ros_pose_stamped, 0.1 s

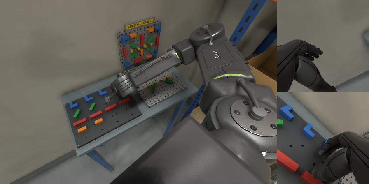R 471 -204 949, 0 -1 -100, 99 -14 0, 30, tips 13 18 105, 20 60 105, 5 61 106, -9 34 55, -18 33 50. L 460 220 1208, 0 0 -100, -100 0 0, 81, tips 13 10 103, 18 -89 104, 3 -90 105, -11 -90 102, -24 -88 86. Base. Head -39 53. Camera 111 -46 1481, 47 -38 -80, -62 -78 0
right_pose: {position: {x: 0.4713, y: -0.2038, z: 0.9486}, orientation: {x: 0.755, y: 0.656, z: -0.002, w: 0.003}}
right_gripper: {position: 0.0297}
right_thumb: {thumb_x: 0.0125, thumb_y: 0.0182, thumb_z: 0.1046}
right_index: {index_x: 0.0200, index_y: 0.0601, index_z: 0.1053}
right_middle: {middle_x: 0.0055, middle_y: 0.0609, middle_z: 0.1056}
right_ring: {ring_x: -0.0086, ring_y: 0.0338, ring_z: 0.0555}
right_little: {little_x: -0.0177, little_y: 0.0334, little_z: 0.0498}
left_pose: {position: {x: 0.4602, y: 0.2201, z: 1.2083}, orientation: {x: 0.707, y: -0.707, z: -0.001, w: 0.000}}
left_gripper: {position: 0.0806}
left_thumb: {thumb_x: 0.0126, thumb_y: 0.0103, thumb_z: 0.1033}
left_index: {index_x: 0.0177, index_y: -0.0890, index_z: 0.1043}
left_middle: {middle_x: 0.0033, middle_y: -0.0895, middle_z: 0.1052}
left_ring: {ring_x: -0.0105, ring_y: -0.0901, ring_z: 0.1021}
left_little: {little_x: -0.0237, little_y: -0.0879, little_z: 0.0857}
base: {forward: 0.0000, left: 0.0000, turn_left: 0.000}
head: {pan: -0.672, tilt: 0.924}

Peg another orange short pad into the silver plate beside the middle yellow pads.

right_pose: {position: {x: 0.4516, y: -0.1398, z: 0.9490}, orientation: {x: 0.754, y: 0.657, z: -0.001, w: 0.001}}
right_thumb: {thumb_x: 0.0127, thumb_y: 0.0181, thumb_z: 0.1046}
right_index: {index_x: 0.0200, index_y: 0.0602, index_z: 0.1052}
right_middle: {middle_x: 0.0054, middle_y: 0.0609, middle_z: 0.1056}
right_ring: {ring_x: -0.0087, ring_y: 0.0338, ring_z: 0.0554}
right_little: {little_x: -0.0179, little_y: 0.0324, little_z: 0.0497}
left_pose: {position: {x: 0.4603, y: 0.2203, z: 1.2085}, orientation: {x: 0.707, y: -0.707, z: -0.001, w: 0.000}}
base: {forward: -0.0001, left: -0.0001, turn_left: 0.000}
